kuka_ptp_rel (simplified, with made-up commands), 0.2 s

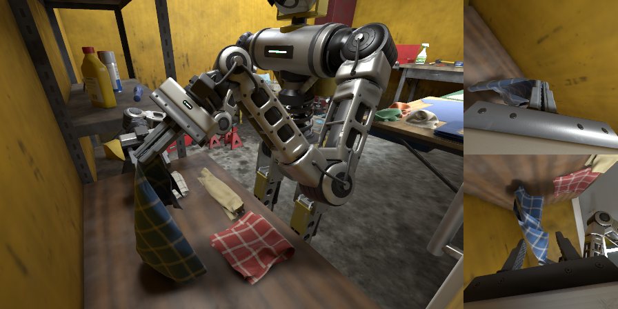R joints 31 -9 5 75 63 -97 -75, 505 11 994, 1 95 -31, -100 1 0, 59. L joints 34 16 -21 121 8 -96 -108, 537 167 1104, 81 -2 -58, 41 -70 59, 3. Torso joints 484. Base. Camera 579 518 1269, -45 -76 -46, -85 52 -2

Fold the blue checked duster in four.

L: PTP_REL {A1 -0.31, A2 -1.64, A3 0.49, A4 0.34, A5 -2.13, A6 -0.71, A7 3.74}
L: GRIP(1.0)
